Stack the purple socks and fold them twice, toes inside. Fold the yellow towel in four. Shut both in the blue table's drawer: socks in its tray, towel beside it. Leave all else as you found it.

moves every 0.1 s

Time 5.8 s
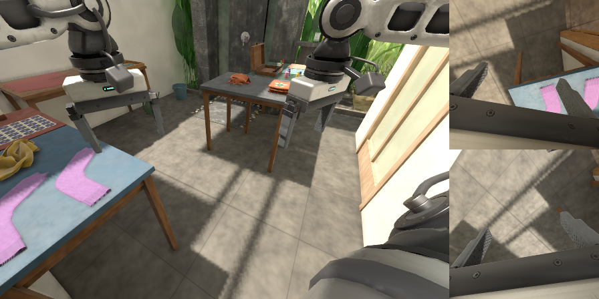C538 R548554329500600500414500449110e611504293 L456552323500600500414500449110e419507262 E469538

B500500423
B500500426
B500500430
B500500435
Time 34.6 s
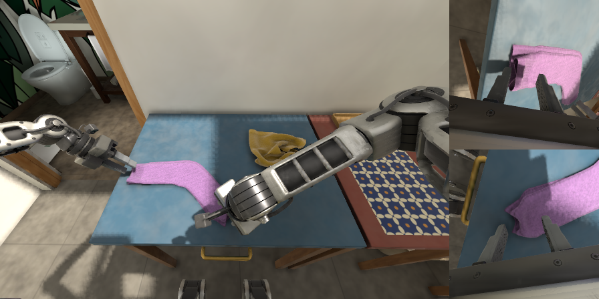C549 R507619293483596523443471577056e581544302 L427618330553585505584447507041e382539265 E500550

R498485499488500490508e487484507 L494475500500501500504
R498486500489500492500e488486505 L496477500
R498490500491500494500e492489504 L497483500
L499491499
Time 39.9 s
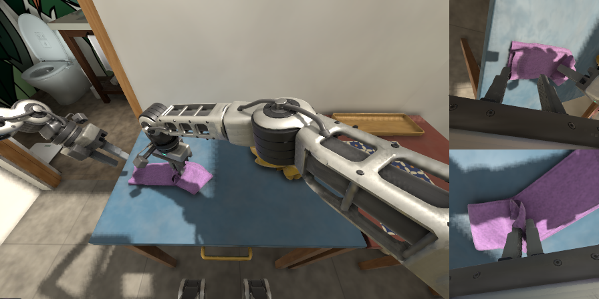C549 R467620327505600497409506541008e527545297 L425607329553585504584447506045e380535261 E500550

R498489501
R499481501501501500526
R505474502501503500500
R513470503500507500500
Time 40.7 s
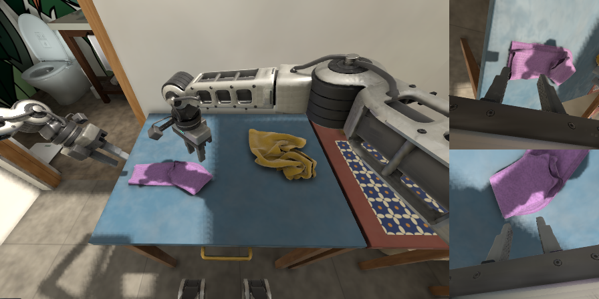C549 R486603332503600498432504573039e547534306 L424607329553585504584447506045e380535261 E500550

R553489510500532500500
R554489511501532500500
R553489511501532500500
R553489511501532501500
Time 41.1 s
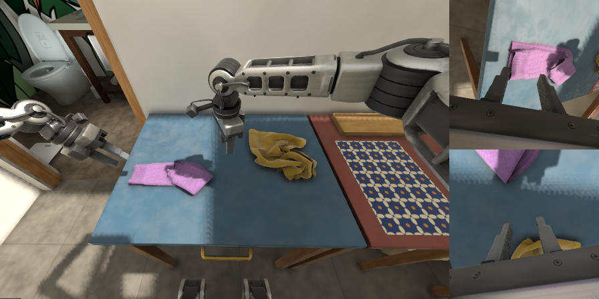C549 R510598336501600498473502596039e570530306 L425607329553585504584447506045e380535261 E500550

R553491512501531501500 L500500500500500501500
R553493513501531501500 L501501500500500502500
R552496515501530501500 L502502500500500504500
R550500517501530502500 L502502500499500506503
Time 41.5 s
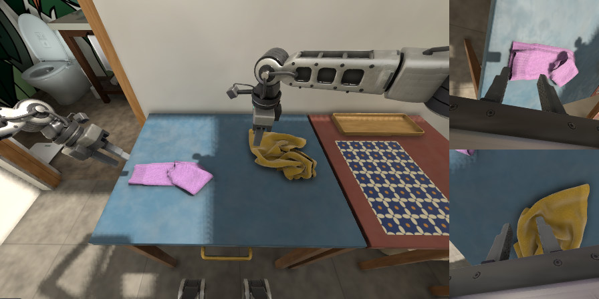C549 R532595342499600500519500598039e589528301 L425608329550587504587450506045e380535262 E500550

R549505519501529503500 L503503500499499508500
R550509521501528503500 L503504500499500510505
R549511523502528504500 L504505500499500511500
R548513524502528504500e519505487 L504505500499500512500
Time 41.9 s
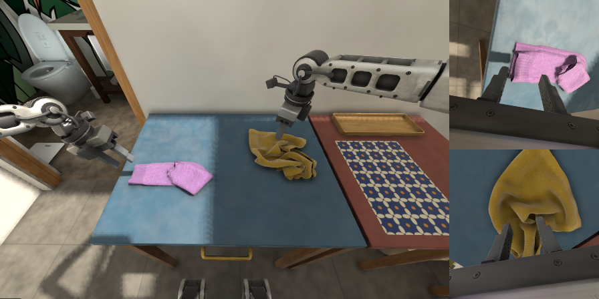C549 R554599351494600504558500581039e601530294 L426610329536593503593464508050e381534264 E500550

R548514524503528504500e516505488 L504505500499500512500
R548515524503527504500 L505505500499500512503
R548515524502527504500 L505505499499500513500
R546514523502527504500 L504505500499500512500
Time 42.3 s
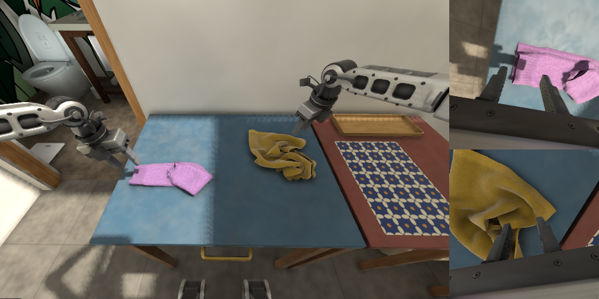C549 R575606361490599510586503551039e606534290 L428613329518598502598482508053e383534269 E500550

R538511519502522503500 L503504500499500510500
R528507513502516502500 L503503500499500507500
R514503507501508501500 L501501500500500504500
R505501503 L500501500
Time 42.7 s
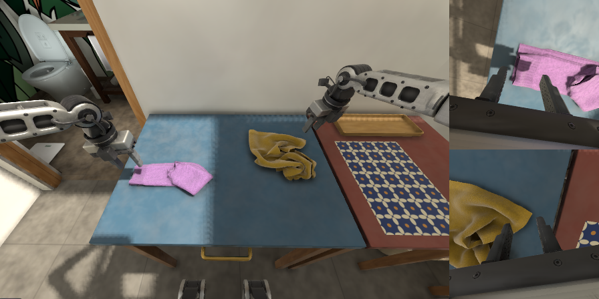C549 R585609366490598514594505533039e607537290 L429614329509600501599491508053e386533273 E500550

hold
hold
L500503499
L500508499
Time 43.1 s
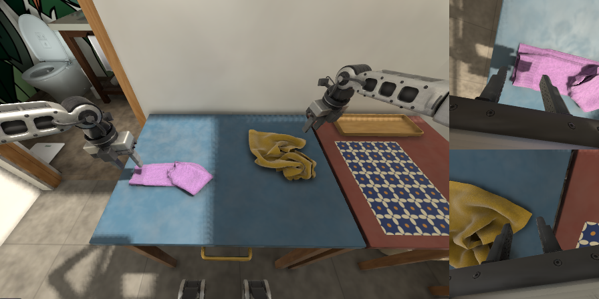C549 R585609366490598514594505533039e606537290 L429615329509600501599491508053e386534273 E500550

L500514499
L500518498
L500520497
L500519498
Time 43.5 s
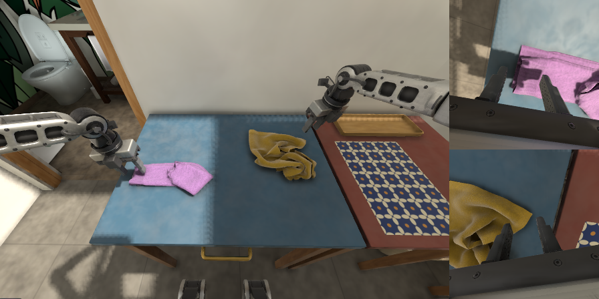C549 R585609366490598514594505533039e606537290 L429622328509600501599491508053e387536274 E500550

L500516499
L500511499500500500495
L501505500500500498500
L503503500500500497482
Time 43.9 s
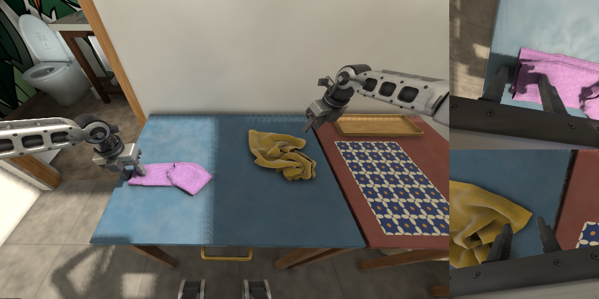C549 R585609366490598514594505533039e606537290 L429626328510600501599490508036e387538275 E500550

L507503500500500495500
L510503501500500493485
L512503501501500493500
L511503500501500494490
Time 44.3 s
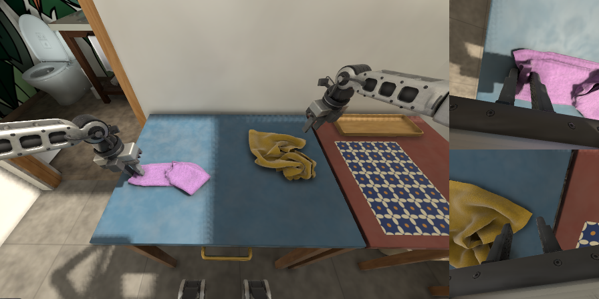C549 R585609366490598514594505533039e606537290 L432626329516599502598483508012e387539274 E500550

L512503500500501495490
L509502500500500496494
L508502500500500497494
L505502500
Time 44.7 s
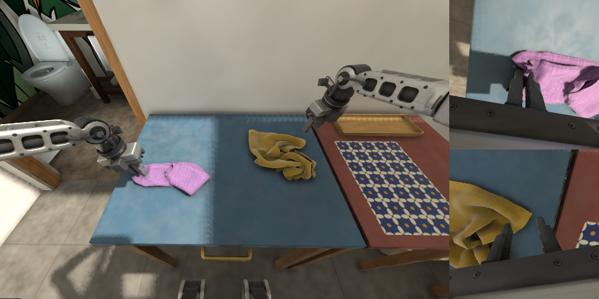C549 R585609366490598514594505533039e606537290 L435625328521598502598479508006e387539274 E500550

hold
L502500500
L506492499500500502500e501492504
L512480500500501505490e504488509
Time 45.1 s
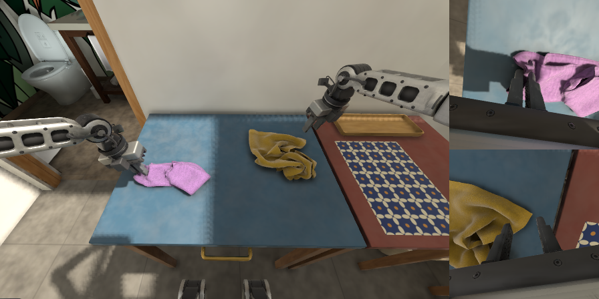C549 R585608366490599514594505533039e607537290 L437623328519598502598481508005e387538275 E500550

L521467501499501509500
L526460501499501512500
L524465500499501513500
L519475500499501511500
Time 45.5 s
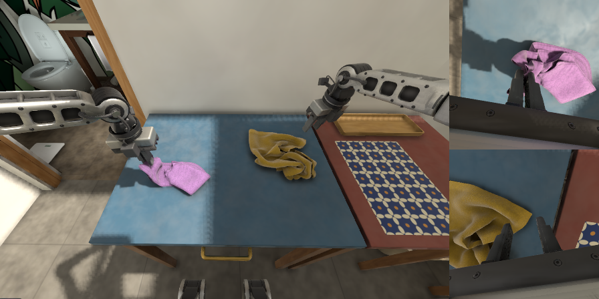C549 R585608366490598514594505533039e606537290 L447608328502600501600498506005e392531282 E500550

L510487500
L503496500500500502500
hold
hold
hold
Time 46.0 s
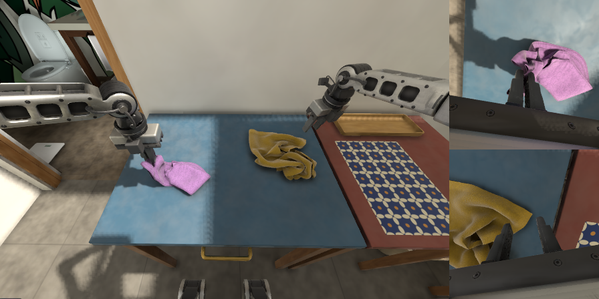C549 R585609366490598514594505533039e606537290 L448606329499600501600501506005e395530285 E500550

hold
hold
L509498500500500504500
L519497500499500509500
L529499501499501515500
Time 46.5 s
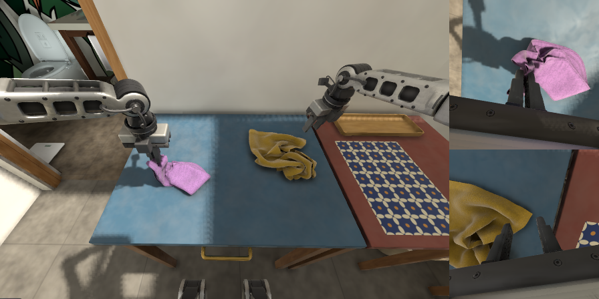C549 R585608366490599514594505533039e606537290 L454605329490599500599510506005e399529290 E500550

L536504501499502519500
L537513501499502520500
L534520501499501519500
L529522501499501516500e559512520
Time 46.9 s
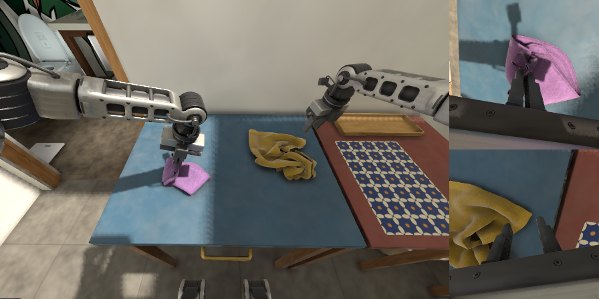C549 R585609366490599514594505533039e606537290 L469611329462593499592538504005e424532304 E500550

L525520500499501513500
L518515500500501510500
L512510500500501507510
L506504500500500503504
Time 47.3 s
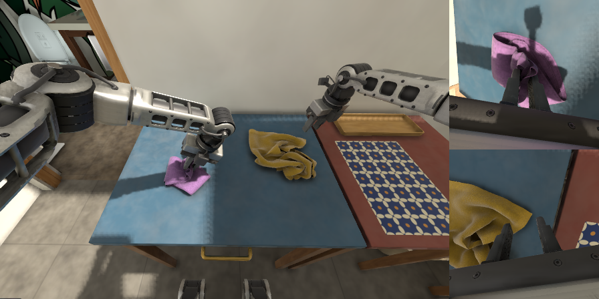C549 R585608366490599514594505533039e606537290 L475617329450587499587550502015e442537307 E500550

L503501500500500500506
L502498500
L503496500500500500519
L505491500
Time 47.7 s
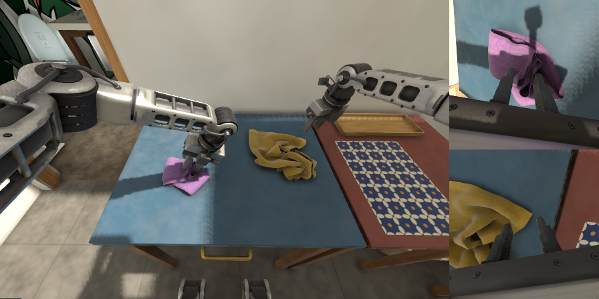C549 R585608366490598514594505533039e606537290 L477616329450587499587550502031e443537307 E500550

L507485501500500500506
L509476501500501499500
L511470501500502498506
L510470501499504494500
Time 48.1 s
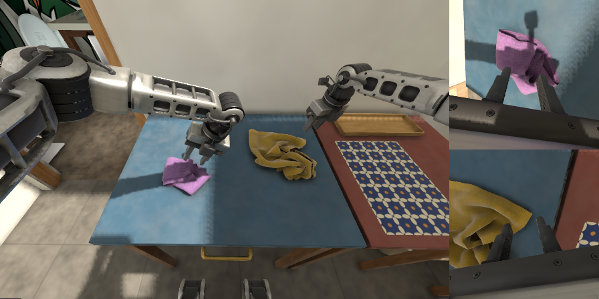C549 R585608366490598514594505533039e606537290 L481605329452588500588548500043e444532308 E500550

L510472502499508489505
L509476505499513483500
L510479506498516478505
L509482506497518475500
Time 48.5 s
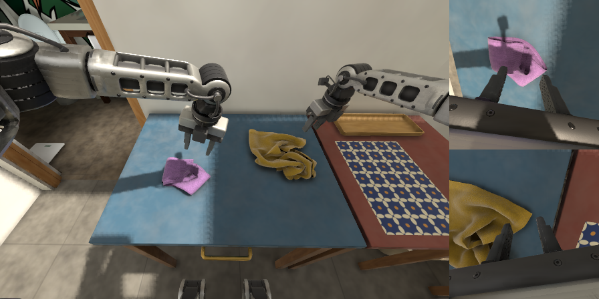C549 R585608366490598514594505533039e606537290 L485595331478598504596522481053e433526306 E500550

L509482506498519474505
L509482506498520474500
L508483506498519475500
L506487504498515480500
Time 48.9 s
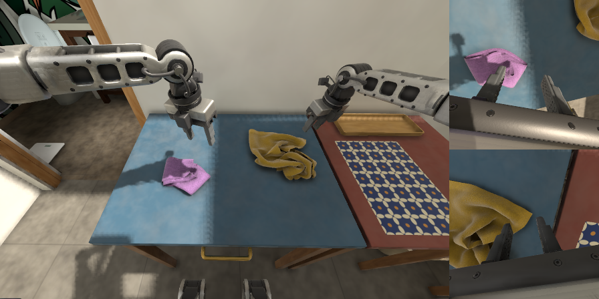C549 R585608366490598514594505533039e606537290 L489587334516599502588486454058e417527301 E500550

L505491503499511486500
L503495502500506492500
L501498501500502497503
hold
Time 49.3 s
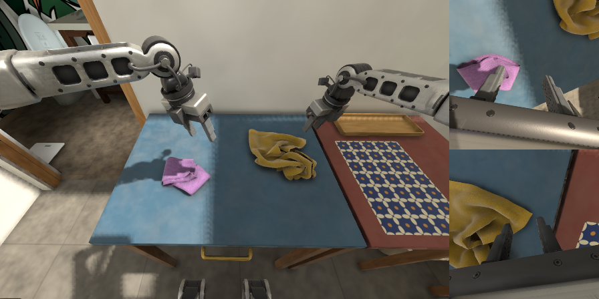C549 R585608366490598514594505533039e606537290 L490585334527596500582477448061e412530299 E500550

hold
hold
hold
R500506500
R500513500
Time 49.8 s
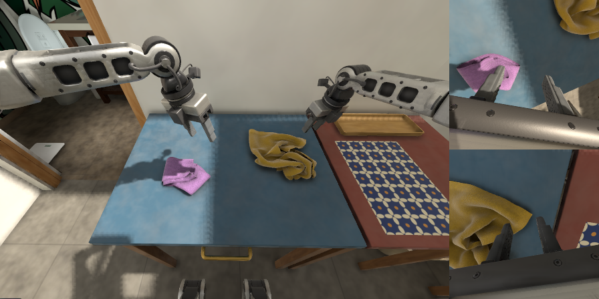C549 R585610366490598514594505533039e606537290 L490585334526596500582477448061e413530299 E500550

R500520499
R499524500
R500526500
R500526500
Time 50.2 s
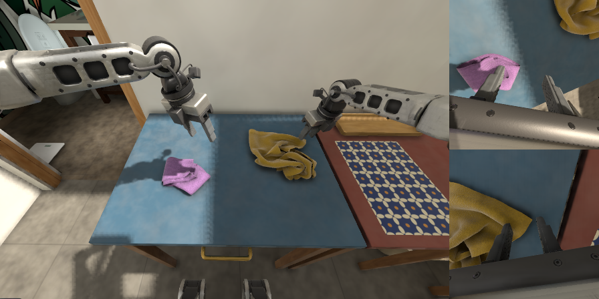C549 R585620366490599514594505533039e604542291 L490585334526596500582477448061e413530299 E500550

R500521500
R499515500501500500496
R499508500500500501500
R499504499500500501489
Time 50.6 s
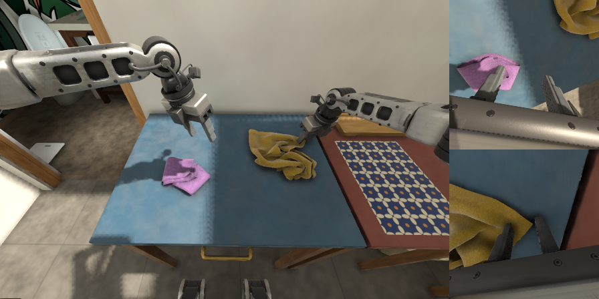C549 R584625366489598514594506533026e602546292 L490585334526596500582477448061e413530299 E500550

R497504498499500502500
R497504498499500502490
R495504497499499502500
R495504497499500502492
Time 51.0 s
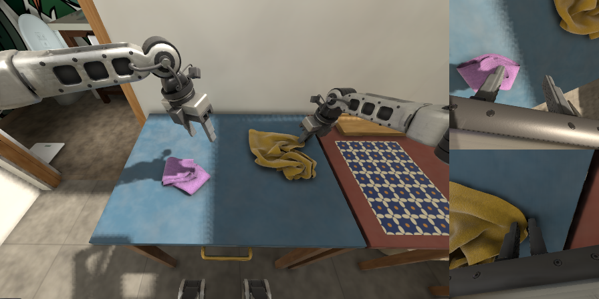C549 R582625366486598514594509534006e602546291 L490585334526596500582477448061e413530299 E500550

R494504497
R495505497
R496504497499499500500
R497504497
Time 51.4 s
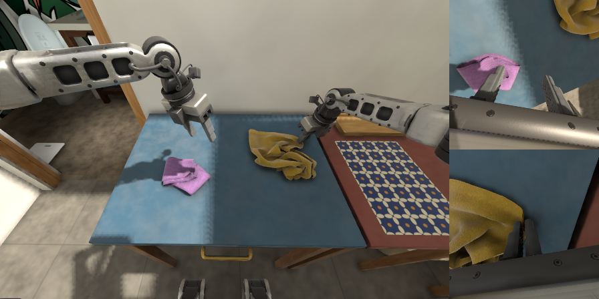C549 R581625365485598513594510534006e602546291 L490585334526596500582477448061e413530299 E500550

hold
R497503498
R493495495500502500500 L503501501502504496500
R488484491500504500500 L506502502505509492500
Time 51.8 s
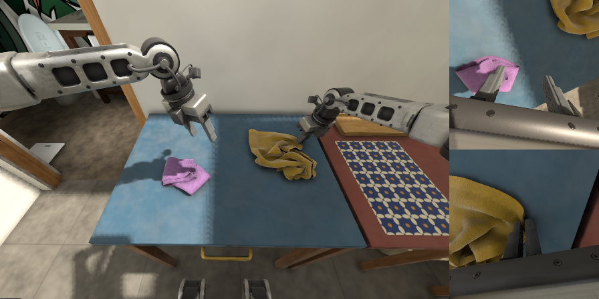C549 R579623363485598513594510532006e603545291 L491586334530595500579475444061e412530298 E500550

R482468487501506500500e516476494 L508503502507515487500
R476457484501507499495e516471493 L510503503509519483500
R474453482501508499500 L511505504511519481500
R474453482501508500500 L513506504512519481504
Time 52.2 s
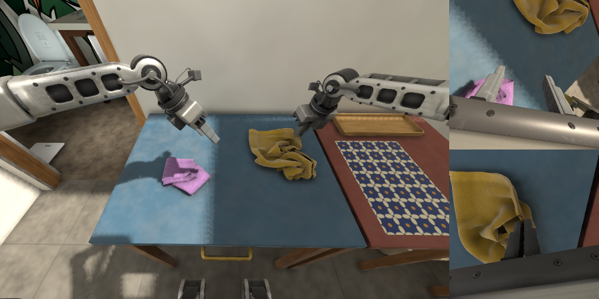C549 R569605357488598517597508522004e610534287 L495587336553585502554468422061e407537295 E500550

R474451483502508501500 L515507504513518481500
R474450483502507502500 L515510505513516481505
R474448483502507503500 L516512504514514480500
R474447483503507503500 L518514504515513480507
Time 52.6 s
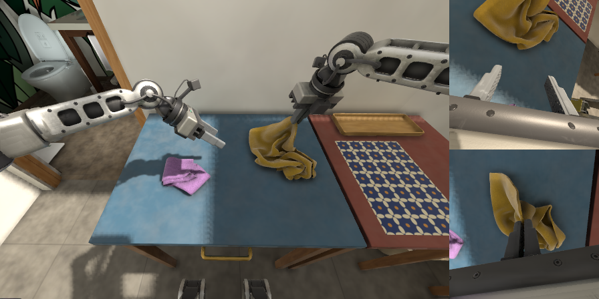C549 R558583349487597522599510512004e613526284 L502592337576565502525474407077e405549291 E500550

R475446483504506504500 L519516504515512480500
R476446483504506505500e500476496 L520516504515510480505
R477446484503506505500 L518515504515509482500
R479445486503505504500 L515513503513508484500
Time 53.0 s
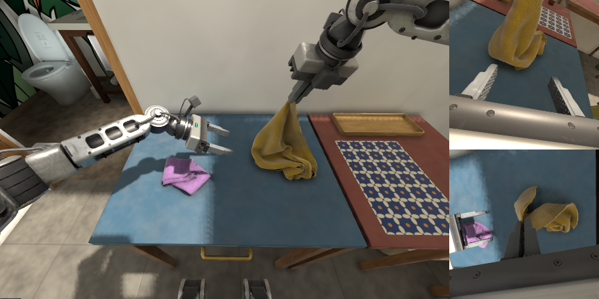C549 R547559342483594530599516504004e614516282 L510598339591542501505490401082e411565286 E500550

R484445490504503503500 L512511503510506487500
R488445492504503503500 L510508502508505490503
R492445495503502503500 L506505501506503494500
R495445498503501503500 L503503501503502497500
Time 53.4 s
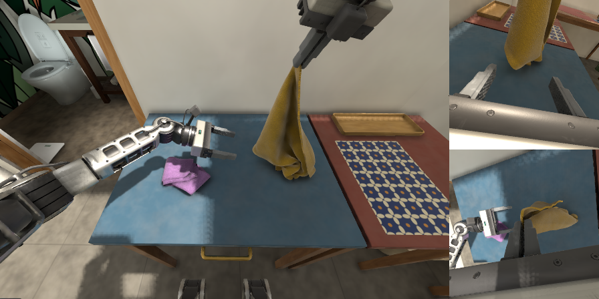C549 R543535339481592535598520502004e611507282 L513601340596529498499500400085e418574284 E500550

R498445500503500502500
R499445500503500502500e491476497
R500445500503500502500
R500444500503500502500
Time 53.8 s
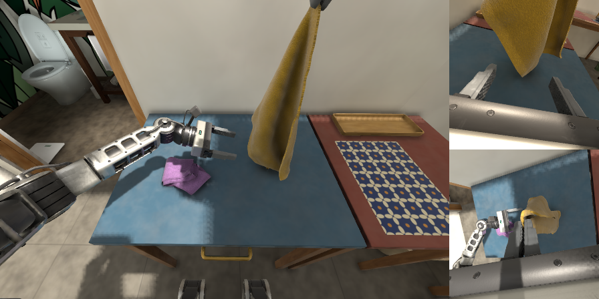C549 R542512339478589539597523503004e607498281 L514602340596529498498500400085e419574284 E500550

R500445501503500502500
R500447501504501501500
R500456500503501501500
R500468500502500501500
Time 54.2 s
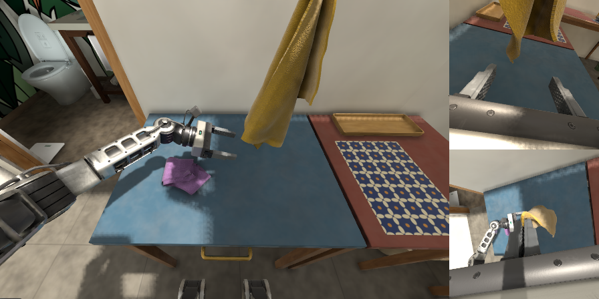C549 R542491339477587543597524503004e600488281 L514602340596529498498500400085e419575284 E500550

R500484500
hold
hold
hold
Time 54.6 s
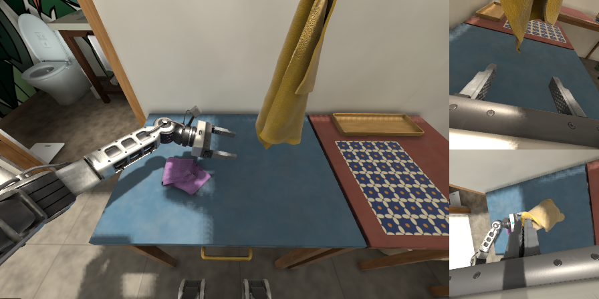C549 R542488339476587543597524504004e599487281 L514602340596529498498500400085e419574284 E500550

hold
hold
hold
hold
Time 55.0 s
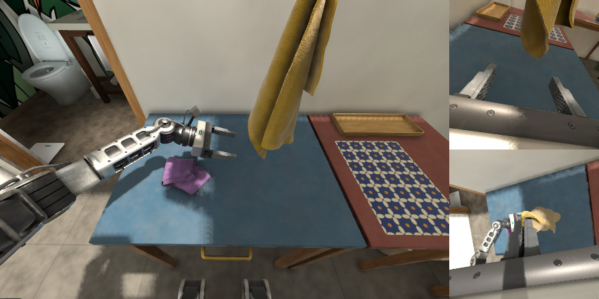C549 R542488339476587543597524504004e599487281 L514602340596529498498500400085e419574284 E500550

hold
hold
hold
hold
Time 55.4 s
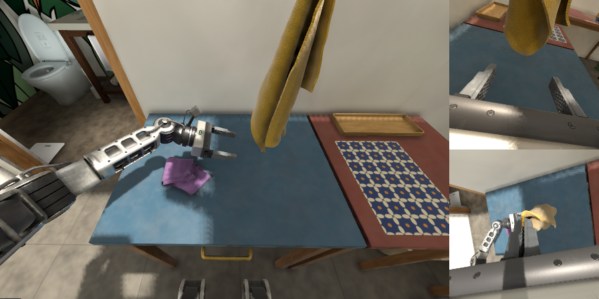C549 R542488339476587543597524504004e599487281 L514602340596529498498500400085e419574284 E500550

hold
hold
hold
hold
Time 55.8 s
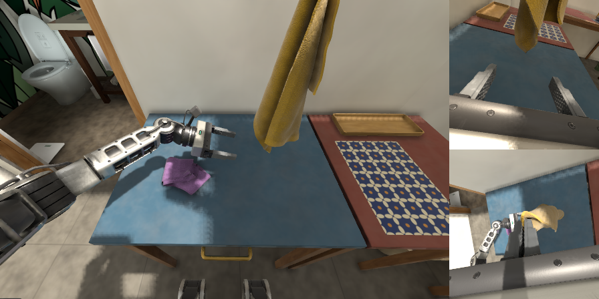C549 R542488339476587543597524504004e599487281 L514602340596529498498500400085e419574284 E500550

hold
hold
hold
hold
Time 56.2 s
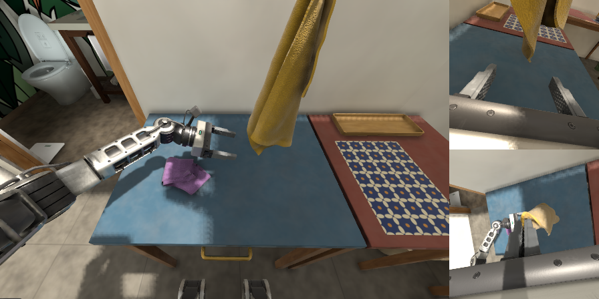C549 R542488339476587543597524504004e599487281 L514602340596529498498500400085e419574284 E500550

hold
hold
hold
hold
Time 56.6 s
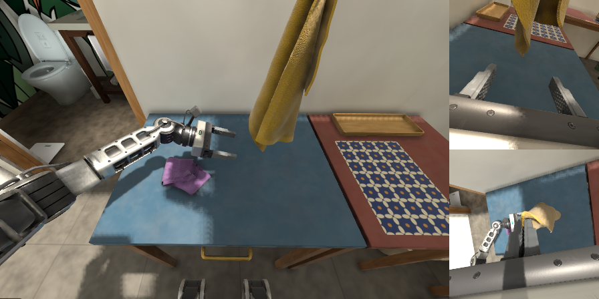C549 R542488339476587543597524504004e599487281 L514602340596529498498500400085e419574284 E500550

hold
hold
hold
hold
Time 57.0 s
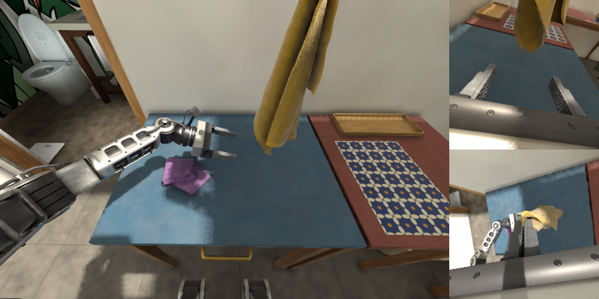C549 R542488339476587543597524504004e599487281 L514602340596529498498500400085e419574284 E500550

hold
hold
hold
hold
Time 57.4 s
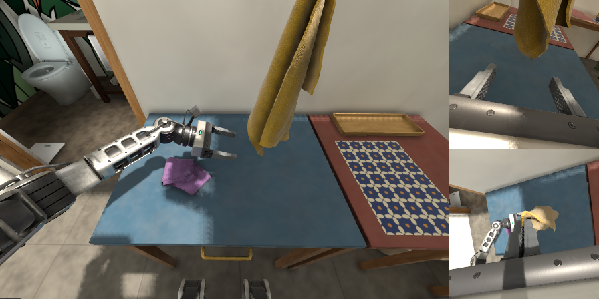C549 R542488339476587543597524504004e599487281 L514602340596529498498500400085e419574284 E500550

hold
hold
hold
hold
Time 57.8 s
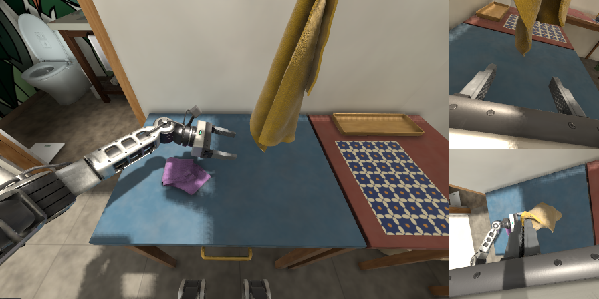C549 R542488339476587543597524504004e599487281 L514602340596529498498500400085e419574284 E500550

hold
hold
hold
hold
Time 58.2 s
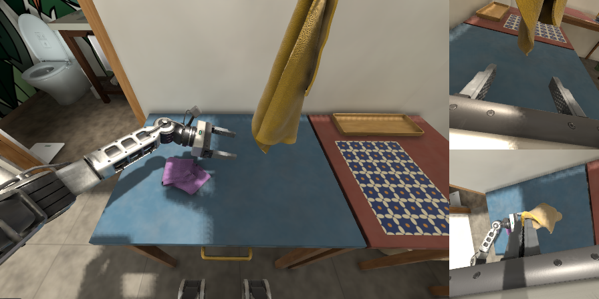C549 R542488339476587543597524504004e599487281 L514602340596529498498500400085e419574284 E500550

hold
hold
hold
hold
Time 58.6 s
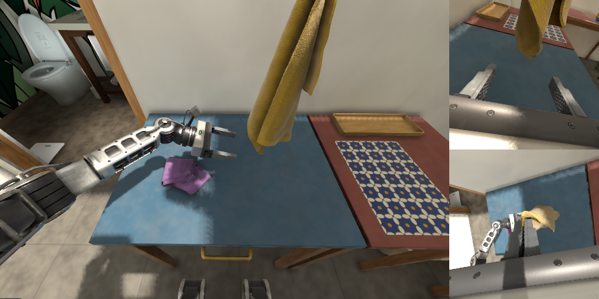C549 R542488339476587543597524504004e599487281 L514602340596529498498500400085e419574284 E500550

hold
L507501499
L515502499500500500496
L524503498
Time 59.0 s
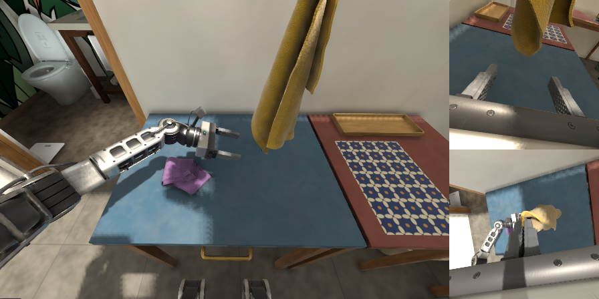C549 R542488339476587543597524504004e599487281 L518602340596529498498500400081e421575284 E500550

L531504498500500500497
L534505497
L535505497
L534505498
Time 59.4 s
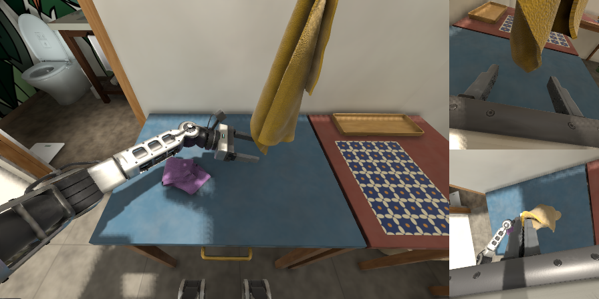C549 R542488339476587543597524504004e599487281 L531604338596529498498500400078e430577287 E500550

L533505497501500500496
L526504498
L518502499500499500500
L509501499
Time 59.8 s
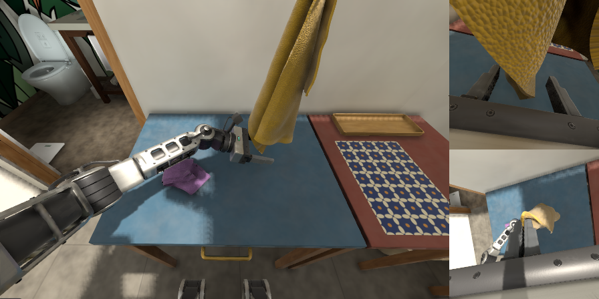C549 R542488339476587543597524504004e599487281 L543606337596529498498500400074e439578289 E500550

hold
L500500500
L500500500500500500481
hold
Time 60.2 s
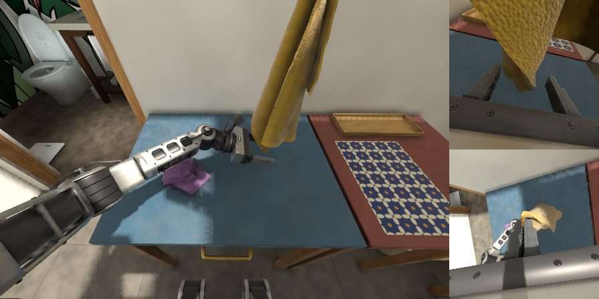C549 R542488339476587543597524504004e599487281 L543606337596529498498500400058e439578289 E500550

hold
hold
L500500500500500500464
L501500500
